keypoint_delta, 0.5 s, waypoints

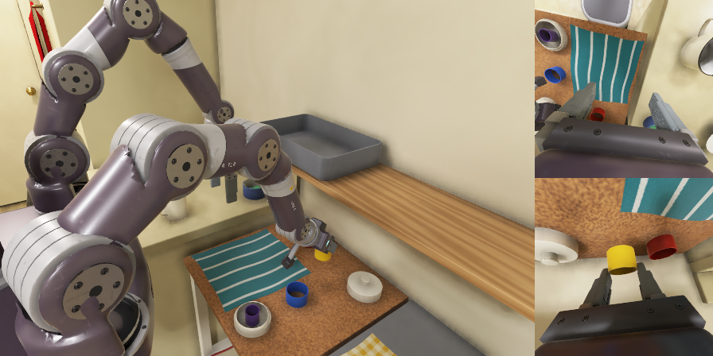R 163 584 732, 46 69 56, -77 0 64, 46. L -122 442 790, 0 100 0, -53 0 85, 94. Base. Camera 1473, 0 46 89, 100 0 0

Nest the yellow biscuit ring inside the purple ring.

R356497356491501513493502501 L500500500501500500501500500 B500500500
